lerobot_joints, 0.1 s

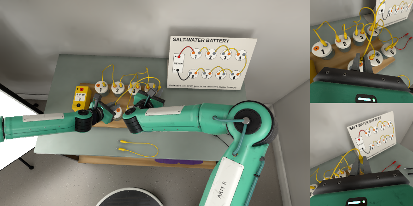R joints 116 26 -131 115 -137 87 126, 662 -207 288, 78 -43 -46, -47 -88 4, 11. L joints 92 27 -118 102 -150 32 75, 657 -5 146, 57 -50 -65, -66 -75 0, 11. Torso joints 650. Base. Camera 286 -170 1062, 38 -2 -93, -4 -100 1
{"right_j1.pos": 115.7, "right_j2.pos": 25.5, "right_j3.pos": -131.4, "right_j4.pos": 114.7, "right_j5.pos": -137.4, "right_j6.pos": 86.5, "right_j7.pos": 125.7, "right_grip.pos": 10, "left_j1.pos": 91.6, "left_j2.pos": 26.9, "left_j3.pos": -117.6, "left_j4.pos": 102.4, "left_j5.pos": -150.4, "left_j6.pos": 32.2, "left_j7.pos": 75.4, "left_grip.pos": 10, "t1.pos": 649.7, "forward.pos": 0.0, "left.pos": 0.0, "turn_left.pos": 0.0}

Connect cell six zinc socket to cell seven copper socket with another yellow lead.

{"right_j1.pos": 114.7, "right_j2.pos": 25.4, "right_j3.pos": -131.5, "right_j4.pos": 113.2, "right_j5.pos": -138.5, "right_j6.pos": 85.5, "right_j7.pos": 127.7, "right_grip.pos": 0, "left_j1.pos": 90.8, "left_j2.pos": 26.8, "left_j3.pos": -117.5, "left_j4.pos": 102.2, "left_j5.pos": -151.5, "left_j6.pos": 32.3, "left_j7.pos": 75.8, "left_grip.pos": 0, "t1.pos": 646.9, "forward.pos": 0.1, "left.pos": 0.0, "turn_left.pos": 0.0}
